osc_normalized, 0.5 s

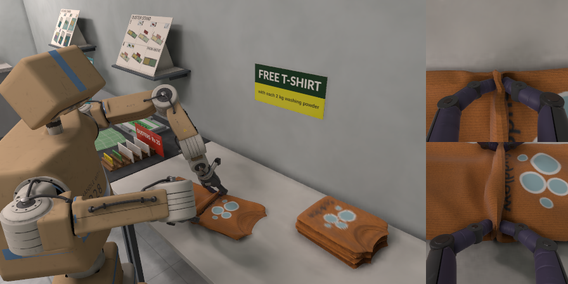R 367 112 813, 51 54 -66, 73 -69 0, 5, tips 0 -13 142, 0 9 141. L 481 234 815, 33 35 -88, 73 -69 0, 3, tips 0 12 141, 0 -7 140. Base. Camera 322 -848 1579, 12 89 -44, 99 -16 -5

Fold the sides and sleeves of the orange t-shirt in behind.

[-0.003, 0.001, -0.008, 0.000, 0.000, 0.000, 0.89, 0.000, -0.082, 0.069, 0.000, 0.142, 0.111, 0.000, -0.004, -0.005, 0.000, 0.000, 0.000, 0.92, 0.000, 0.081, 0.068, 0.000, -0.132, 0.109, 0.000, 0.000, 0.000]
